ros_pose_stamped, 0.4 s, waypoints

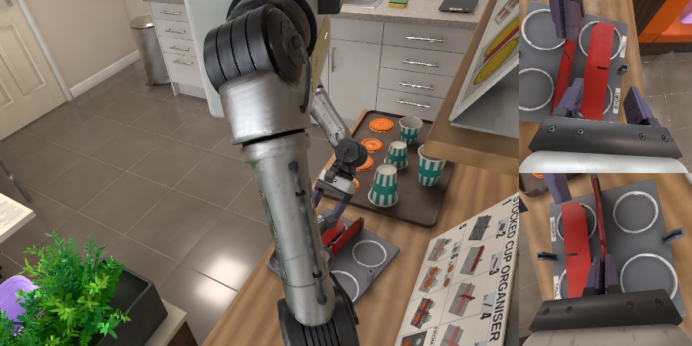R 100 -61 68, 35 61 -71, 87 -49 0, 5. L 85 72 96, -34 -62 -71, -87 49 0, 65. Base. Camera 190 -671 896, -27 71 -65, 96 26 -11
right_pose: {position: {x: 0.1002, y: -0.0609, z: 0.0684}, orientation: {x: -0.798, y: -0.467, z: -0.329, w: 0.192}}
right_gripper: {position: 0.0047}
left_pose: {position: {x: 0.0847, y: 0.0724, z: 0.0959}, orientation: {x: 0.468, y: -0.796, z: 0.195, w: 0.330}}
left_gripper: {position: 0.0653}
base: {forward: 0.0000, left: 0.0000, turn_left: 0.000}

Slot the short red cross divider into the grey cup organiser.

right_pose: {position: {x: 0.1002, y: -0.0610, z: 0.0687}, orientation: {x: -0.797, y: -0.466, z: -0.332, w: 0.192}}
right_gripper: {position: 0.0261}
left_pose: {position: {x: 0.0854, y: 0.0729, z: 0.0958}, orientation: {x: 0.468, y: -0.796, z: 0.195, w: 0.330}}
base: {forward: 0.0000, left: 0.0001, turn_left: 0.000}
